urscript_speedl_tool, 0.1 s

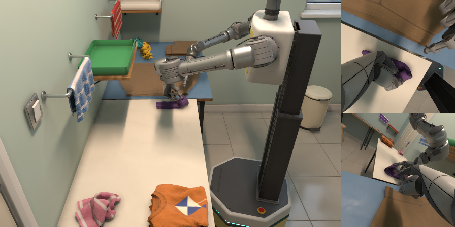R 94 925 1678, -12 95 -28, -39 -30 -87, 0, tips 27 85 102, 31 119 131, 5 43 70, -11 41 63. L 55 932 1505, 74 52 -42, 45 -85 -26, 0, tips 17 -42 133, 17 -62 134, 7 -48 68, -11 -47 60. Base. Camera 984, 0 57 82, 100 1 0

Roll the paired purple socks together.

speedl(in_tool([0.000, 0.000, 0.000, 0.00, 0.00, 0.00]), a=5) # right
rq_move(255) # right
set_thumb([0.000, 0.000, 0.000]) # right
set_index([0.000, 0.000, 0.000]) # right
set_middle([0.000, 0.000, 0.000]) # right
set_ring([0.000, 0.000, 0.000]) # right
speedl(in_tool([0.000, -0.032, -0.010, -0.41, 0.11, 0.00]), a=5) # left
rq_move(255) # left
set_thumb([0.000, 0.000, 0.000]) # left
set_index([0.000, 0.000, 0.000]) # left
set_middle([0.000, 0.000, 0.000]) # left
set_ring([0.000, 0.000, 0.000]) # left
set_base([0.000, 0.000, 0.00])
